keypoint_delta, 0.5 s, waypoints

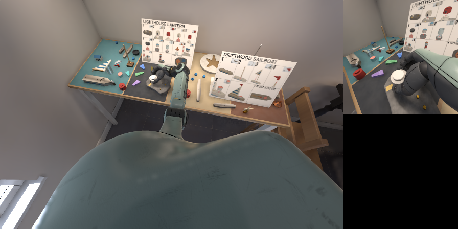R -132 725 676, -70 70 -15, -20 1 98, 51, tips 20 19 149, 30 88 150, 8 90 150, -14 51 67. Base. Head -32 63. Camera 788, 0 89 46, 100 0 0

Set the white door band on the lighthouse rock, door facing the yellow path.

R500501500502500496500500504t500497500i500502500m500502500r500499501 B500500500
